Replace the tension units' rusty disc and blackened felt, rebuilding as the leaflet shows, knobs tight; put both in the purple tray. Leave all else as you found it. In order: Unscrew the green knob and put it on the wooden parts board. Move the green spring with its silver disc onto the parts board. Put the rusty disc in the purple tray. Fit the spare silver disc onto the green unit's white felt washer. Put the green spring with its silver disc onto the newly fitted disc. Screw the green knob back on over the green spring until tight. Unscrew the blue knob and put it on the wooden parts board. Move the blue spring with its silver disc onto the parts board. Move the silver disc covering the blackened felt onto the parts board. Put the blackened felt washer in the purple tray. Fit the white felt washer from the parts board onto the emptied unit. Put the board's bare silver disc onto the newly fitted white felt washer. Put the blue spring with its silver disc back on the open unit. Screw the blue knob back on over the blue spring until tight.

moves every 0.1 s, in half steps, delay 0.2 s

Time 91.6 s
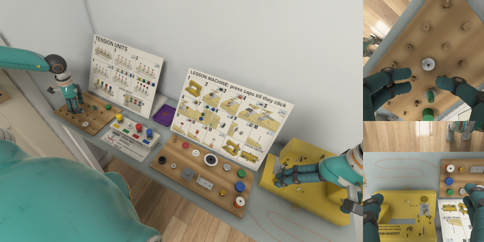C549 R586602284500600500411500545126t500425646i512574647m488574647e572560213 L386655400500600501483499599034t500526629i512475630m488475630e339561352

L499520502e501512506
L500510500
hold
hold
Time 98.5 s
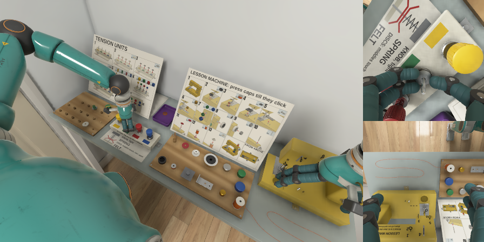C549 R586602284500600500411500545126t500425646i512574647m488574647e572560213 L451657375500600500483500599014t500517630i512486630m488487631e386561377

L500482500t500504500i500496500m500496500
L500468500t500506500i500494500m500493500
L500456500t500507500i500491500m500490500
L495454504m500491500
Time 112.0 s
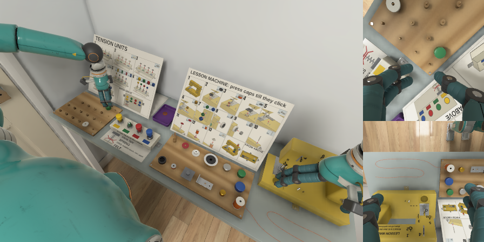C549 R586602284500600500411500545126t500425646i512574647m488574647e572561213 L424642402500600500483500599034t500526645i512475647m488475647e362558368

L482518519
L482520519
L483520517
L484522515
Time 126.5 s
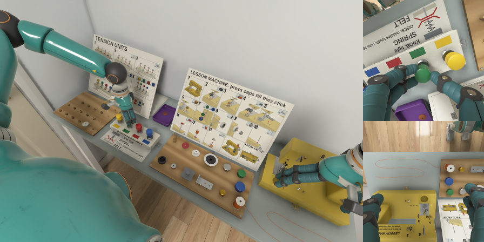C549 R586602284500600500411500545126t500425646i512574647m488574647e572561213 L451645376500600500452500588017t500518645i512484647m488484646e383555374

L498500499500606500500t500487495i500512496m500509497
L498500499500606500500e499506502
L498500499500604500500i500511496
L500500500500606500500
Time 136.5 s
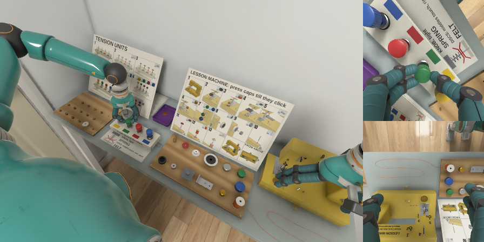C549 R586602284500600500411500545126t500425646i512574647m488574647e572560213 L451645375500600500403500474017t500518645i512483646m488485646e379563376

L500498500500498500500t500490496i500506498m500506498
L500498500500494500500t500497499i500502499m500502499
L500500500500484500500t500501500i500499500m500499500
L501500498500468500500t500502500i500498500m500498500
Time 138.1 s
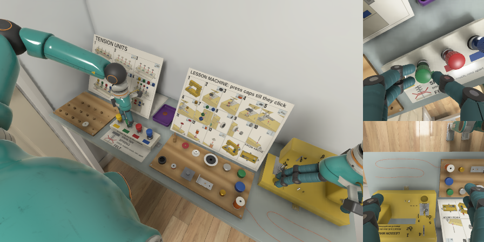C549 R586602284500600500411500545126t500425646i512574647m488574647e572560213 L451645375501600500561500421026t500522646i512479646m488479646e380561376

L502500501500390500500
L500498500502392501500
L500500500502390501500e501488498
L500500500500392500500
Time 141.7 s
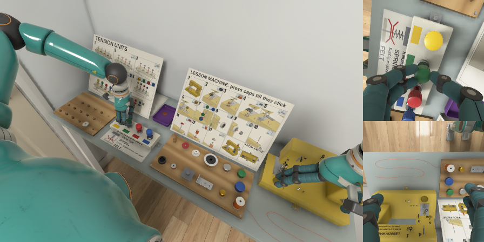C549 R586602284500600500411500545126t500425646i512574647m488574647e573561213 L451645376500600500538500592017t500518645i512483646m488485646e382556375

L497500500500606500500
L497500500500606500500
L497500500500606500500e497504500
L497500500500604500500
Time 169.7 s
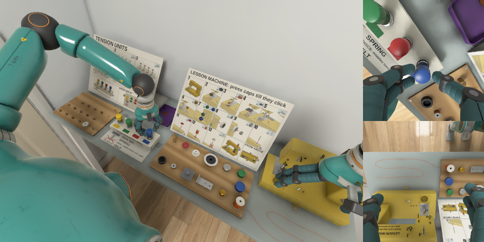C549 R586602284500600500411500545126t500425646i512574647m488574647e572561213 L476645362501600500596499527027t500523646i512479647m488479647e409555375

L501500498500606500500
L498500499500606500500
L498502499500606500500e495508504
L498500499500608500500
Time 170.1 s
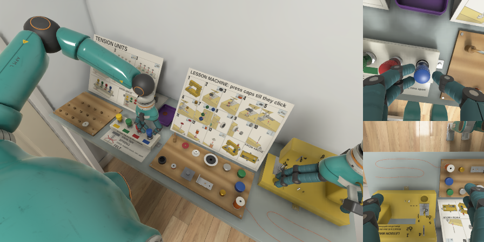C549 R586602284500600500411500545126t500425646i512574647m488574647e572560213 L476645361500600500587500451027t500523646i512479647m488479647e408557376

L498500499500606500500
L498500499500604500500
L498500499500606500500e495510504
L499500502500606500500
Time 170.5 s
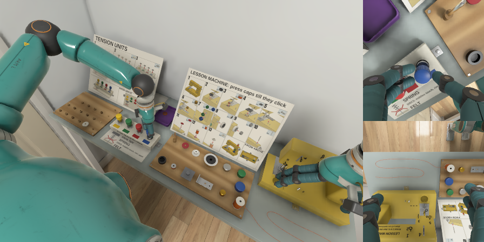C549 R586602284500600500411500545126t500425646i512574647m488574647e572561213 L475645361500600500526500403027t500523646i512479647m488479647e407560377

L499500502500606500500e496506502
L499500502500606500500
L499500502500608500500
L499500502500606500500e496508502
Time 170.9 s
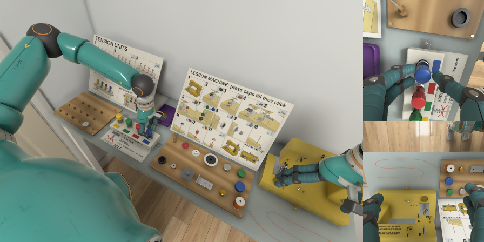C549 R586602284500600500411500545126t500425646i512574647m488574647e572561213 L475645361500600500449500414027t500523646i512479647m488479647e406562378

L499500502500600500500
L500500500500578500500
L500500500500554500500
L500500500500528500500
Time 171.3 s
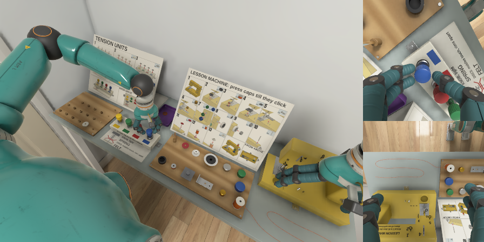C549 R586602284500600500411500545126t500425646i512574647m488574647e572561213 L475645361500600500404500472027t500523646i512479647m488479647e405564378

hold
L500500500
hold
Lt500495500i500504500m500504500
L500500500500498500500t500494500i500505500m500505500
L500500500500494500500t500494500i500505500m500505500
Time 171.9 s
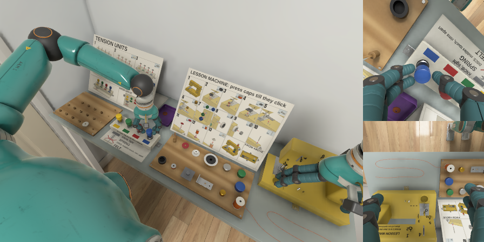C549 R586602284500600500411500545126t500425646i512574647m488574647e572561213 L475645361500600500400500490027t500523646i512479647m488479647e405565378

L500500500500490500500t500499500i500505500m500505500
L500500500500482500500t500497499i500501500m500501500
L500500500500462500500t500493497i500504498m500504498e501490498
L500500500500440500500t500487495i500507497m500507497
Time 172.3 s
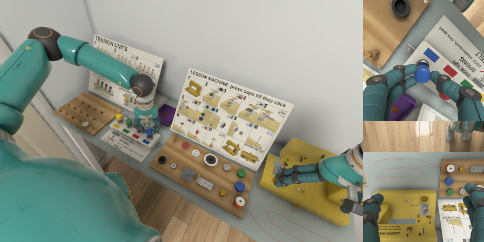C549 R586602284500600500411500545126t500425646i512574647m488574647e572561213 L475645361500600500401500486019t500519646i512482647m488483647e405565378

L501500498500418500500
L501498498500400500500t500490496
L503498500500392500500e505488496
L502498501500388500500t500489496i500507498m500507498
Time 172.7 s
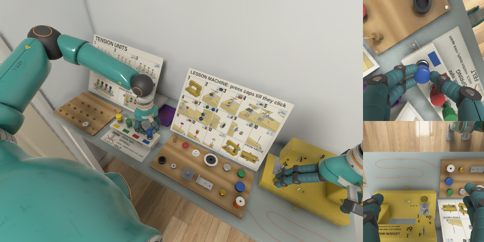C549 R586602284500600500411500545126t500425646i512574647m488574647e572561213 L475645361500600500416500446017t500517646i512483646m488483646e405564378

L502498501500388500500t500488495i500508497m500508497
L502498501500388500500t500487495i500509497m500509497e505488496
L502498501500390500500t500486495m500510497
L502498501500388500500t500487495i500508497m500508497e506484495
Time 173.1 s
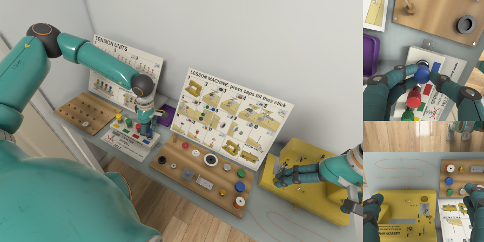C549 R586602284500600500411500545126t500425646i512574647m488574647e572561213 L475645361500600500482500402017t500517646i512484646m488484646e406562377

L502496501500390500500t500486495i500509497m500509497
L500496503500390500500
L500498503500388500500
L500498503500388500500t500486494e507482493
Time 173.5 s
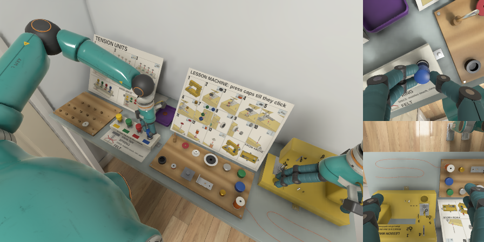C549 R586602284500600500411500545126t500425646i512574647m488574647e572561213 L476645361500600500560500420016t500517646i512484646m488484646e407559377

L500496503502388501500
L500496503500390500500
L499496502500390500500
L499496502500388500500e507484493
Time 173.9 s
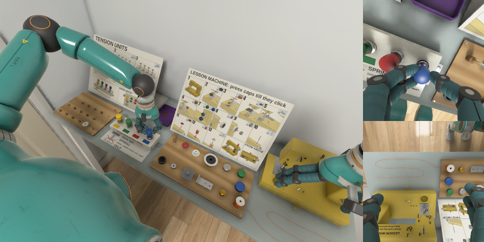C549 R586602284500600500411500545126t500425646i512574647m488574647e572561213 L476645361500600500600500491016t500517646i512484646m488484647e408556375

L499498502500390500500
L499496502500390500500e506480492
L497496500500390500500
L497498500500390500500
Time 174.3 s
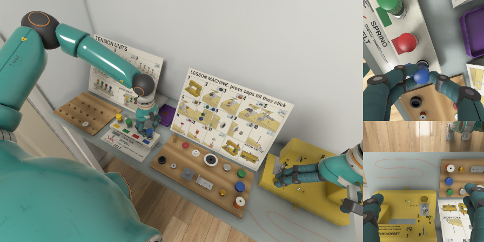C549 R586602284500600500411500545126t500425646i512574647m488574647e572561213 L476645362500600500574500567016t500516646i512484646m488484647e409554374

L498498499500390500500e507480490
L498496499500390500500
L498496499500390500500
L501496498498394499500e511474485
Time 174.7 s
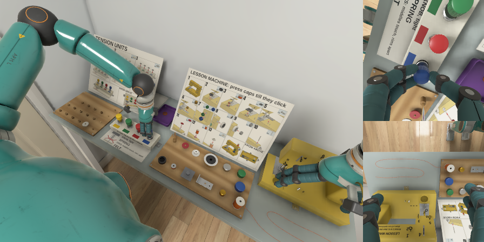C549 R586602284500600500411500545126t500425646i512574647m488574647e572560213 L475645362500600500501500600016t500516645i512484646m488483647e411550373

L501496498498416499500t500487495m500511496
L501496498500444500500
L503496500500472500500
hold
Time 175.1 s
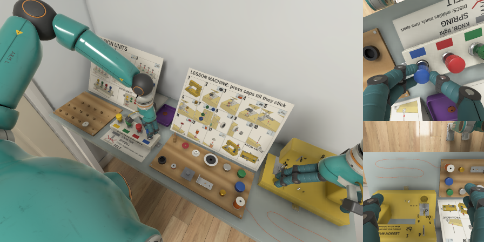C549 R586602284500600500411500545126t500425646i512574647m488574647e572561213 L475645362500600500433500574016t500516645i512484646m488484647e413545370

hold
Lt500490496i500507497m500507497
L502496501500506500500t500497499i500502499m500503499
L502496501500518500500t500501500i500499500m500499500
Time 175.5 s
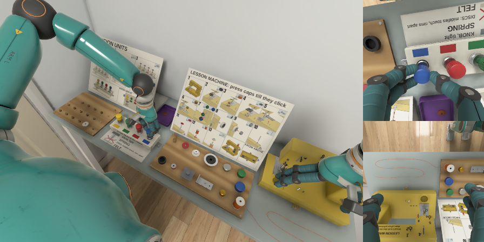C549 R586602284500600500411500545126t500425646i512574647m488574647e572561213 L475645362500600500424500565016t500517646i512484646m488484647e413544370

L502498501501534498500t500502500i500498500m500498500
L502498501501562498500t500503500i500497500m500497500
L500500500500590500500t500503500i500496500m500496500
L500502500500604503500
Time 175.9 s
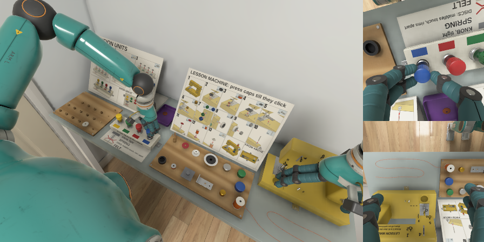C549 R586602284500600500411500545126t500425646i512574647m488574647e572561213 L475645362501600500433500575020t500519646i512482647m488483647e412545370

L500500500502606501500t500502500i500499500
L500500500500606500500t500501499e491516509
L500500500500606500500
L501500498500606500500
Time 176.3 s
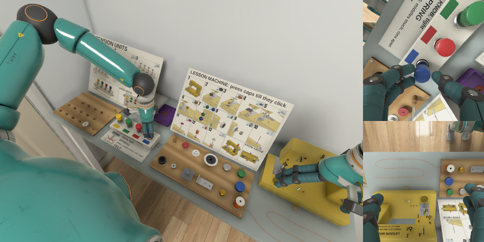C549 R586602284500600500411500545126t500425646i512574647m488574647e572561213 L475645362500600500500500600027t500522646i512478647m488479647e411550373

L501500498500606500500
L501502498500608500500e499512504
L501500498500608500500
L501500498500606500500
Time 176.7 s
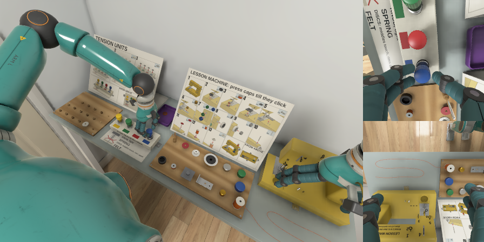C549 R586602284500600500411500545126t500425646i512574647m488574647e572561213 L476645362500600500571500570027t500523645i512478647m488479647e409554374

L498500499500606500500
L498500499500606500500e495508504
L500500497500606500500
L501500498500606500500
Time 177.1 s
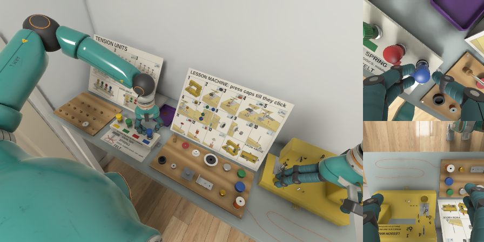C549 R586602284500600500411500545126t500425646i512574647m488574647e572561213 L476645361500600500600500498027t500523645i512478647m488479647e408557376

L500500500500606500500
L497500500500606500500e496506502
L498500499498606499500
L498500499498606499500
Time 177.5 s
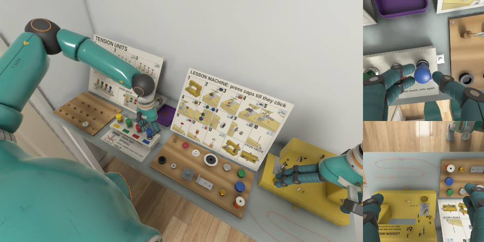C549 R586602284500600500411500545126t500425646i512574647m488574647e572561213 L476645361500600500569500427027t500523645i512478647m488479647e407559377

L498502499500606500500
L500500500500606500500e496504502
L499500502500608500500
L499500502500606500500
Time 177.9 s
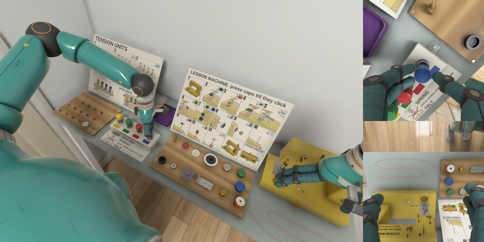C549 R586602284500600500411500545126t500425646i512574647m488574647e572561213 L475645361500600500497500400027t500523645i512478647m488479647e406562377

L497500500500606500500
L499500502500606500500e496506502
L499500502500600500500
L500500500500580500500
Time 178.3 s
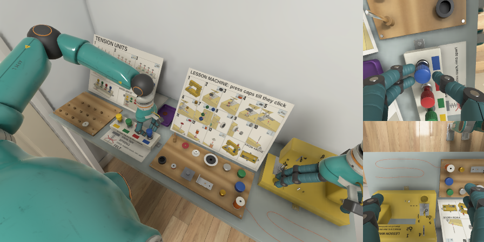C549 R586602284500600500411500545126t500425646i512574647m488574647e572561213 L475645361500600500426500433027t500523645i512478647m488479647e405564378

L500500500500554500500
L500500500500526500500
L500500500500508500500
hold
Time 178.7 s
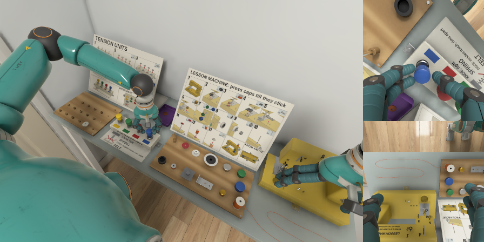C549 R586602284500600500411500545126t500425646i512574647m488574647e572561213 L475645361500600500401500486027t500523645i512478647m488479647e405565378

hold
L500500500500498500500t500495500i500505500m500506500
L500500500500496500500
L500500500500490500500i500505500m500506500
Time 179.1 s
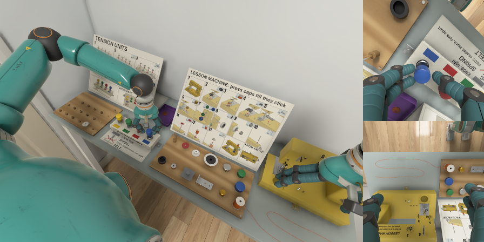C549 R586602284500600500411500545126t500425646i512574647m488574647e572561213 L475645361500600500401500490027t500523645i512479647m488479647e405565378

L500500500500480500500t500495500m500501499
L500500500500462500500t500496498i500504498m500504498e501490498
L500500500500442500500t500491497i500507498m500508497
L500500500500418500500t500488495i500510496m500512496
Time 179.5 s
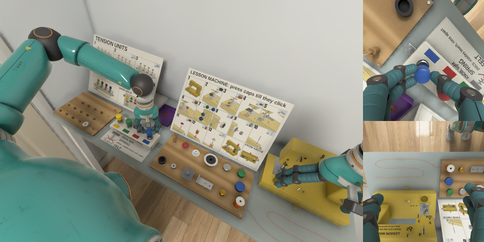C549 R586602284500600500411500545126t500425646i512574647m488574647e572561213 L475645361500600500402500478019t500518646i512482647m488482647e405565378

L500498500500400500500t500490496i500508497m500509497
L501498498500390500500t500490496i500508497m500509497e502488497
L501498498500388500500t500489496i500509497
L502498501500390500500t500488495i500510497m500510497
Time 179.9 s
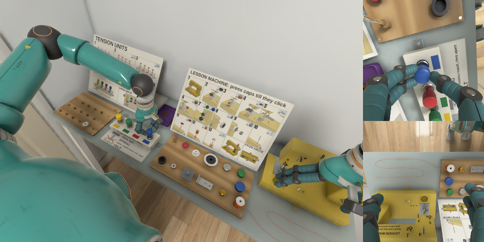C549 R586602284500600500411500545126t500425646i512574647m488574647e572561213 L475645361500600500435500424017t500517645i512483646m488484646e405564378

L502498501500388500500e505488496
L502498501500390500500
L502498501500388500500i500509497e506484495
L502498501500390500500
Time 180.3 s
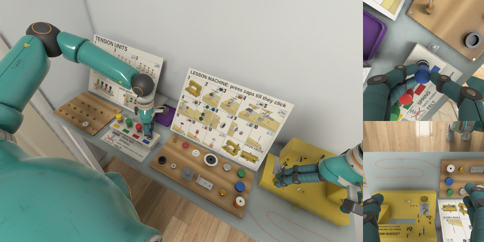C549 R586602284500600500411500545126t500425646i512574647m488574647e572561213 L475645361500600500513500401016t500518645i512484646m488485647e406562377

L502498501502388501500
L502498501500388500500
L502498501500388500500e506486495
L500498503500390500500
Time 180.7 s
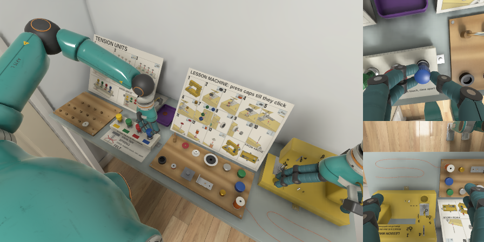C549 R586602284500600500411500545126t500425646i512574647m488574647e572561213 L476645361500600500582500442016t500518645i512484646m488484647e407559376

L500498503500390500500e505482494
L499498502500390500500
L499498502500388500500
L499498502500390500500e505484494
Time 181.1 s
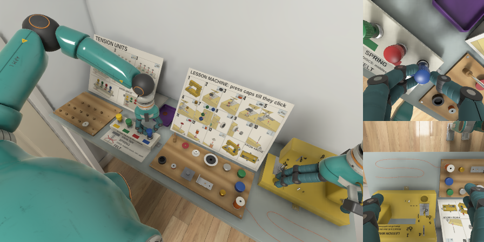C549 R586602284500600500411500545126t500425646i512574647m488574647e572561213 L476645361500600500599500511016t500517645i512484646m488484647e408556375

L499498502500390500500
L499498502500390500500e509480491
L499498502500390500500
L500498500500388500500
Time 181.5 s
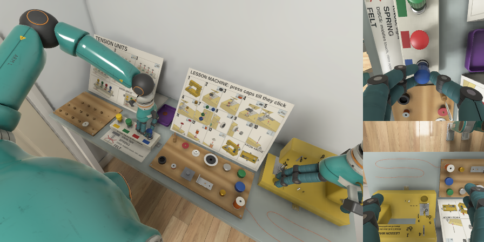C549 R586602284500600500411500545126t500425646i512574647m488574647e572560213 L475645362500600500551500586016t500517645i512484647m488484647e409553374

L500498500500388500500e507480490
L500498500500390500500
L500498500500394500500
L500498500498416499500e509478487
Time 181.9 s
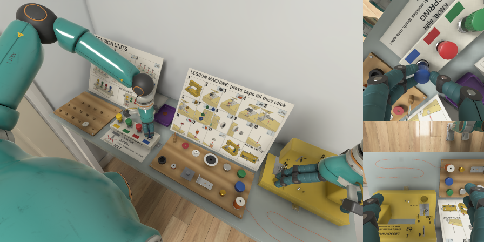C549 R586602284500600500411500545126t500425646i512574647m488574647e572560213 L475645362500600500471500596016t500517645i512484647m488484647e411549372

L500498500498446499500
L500498500500472500500
hold
hold
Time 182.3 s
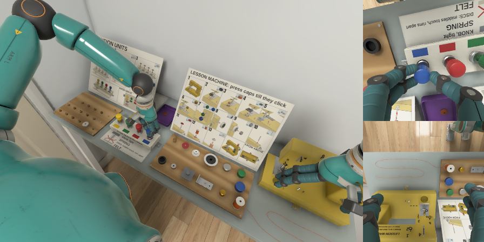C549 R586602284500600500411500545126t500425646i512574647m488574647e572561213 L475645362500600500426500567016t500517645i512484647m488484647e413545370

L502498501500502500500t500491496i500507497m500508497
L502498501500506500500t500497499i500502499m500503499
L502498501500516500500t500501500i500499500m500499500
L502498501500532500500t500502500i500498500m500498500
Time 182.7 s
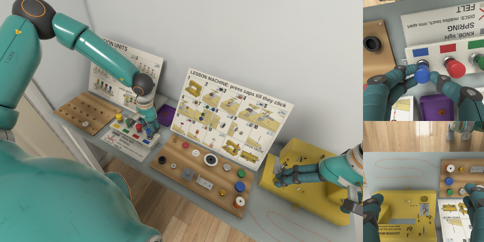C549 R586602284500600500411500545126t500425646i512574647m488574647e572561213 L475645362500600500425500566017t500518645i512483647m488484647e413544370

L500498500500562500500t500503500i500497500m500496500
L500500500500590500500t500503500i500497500
L500502500500604500500t500502500
L502500501500606500500m500497500
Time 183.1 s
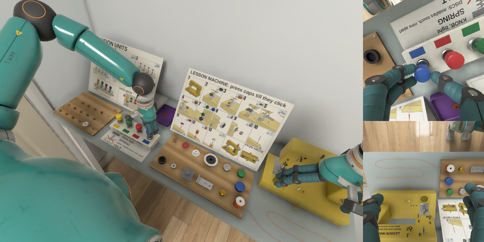C549 R586602284500600500411500545126t500425646i512574647m488574647e572561213 L475645362500600500453500588023t500521645i512480647m488481647e412546371

L500500500500606500500
L501500498500606500500e495512506
L501502498500606500500
L501500498500606500500
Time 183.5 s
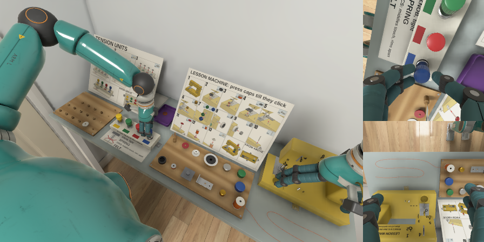C549 R586602284500600500411500545126t500425646i512574647m488574647e572561213 L475645362500600500529500596027t500522645i512479647m488478647e410551373

L500502500500606500500
L501500498501606498500m500501499e494512505
L500500497501604498500
L500500497500606500500
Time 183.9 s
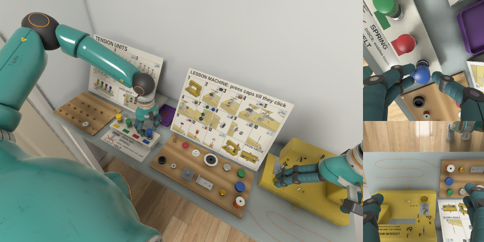C549 R586602284500600500411500545126t500425646i512574647m488574647e572561213 L476645362500600500589500546027t500522645i512479647m488478647e409555375

L500500500500606500500e500510503
L500500500500606500500
L500500497500606500500
L498500499500606500500
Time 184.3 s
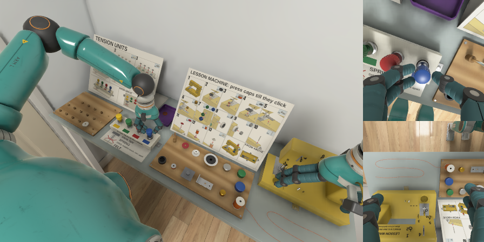C549 R586602284500600500411500545126t500425646i512574647m488574647e572561213 L476645361500600500595500469026t500522645i512479647m488479646e408557376

L498500499500606500500e495510504
L498500499500606500500
L498500499500608500500e496506502
L500500500500606500500
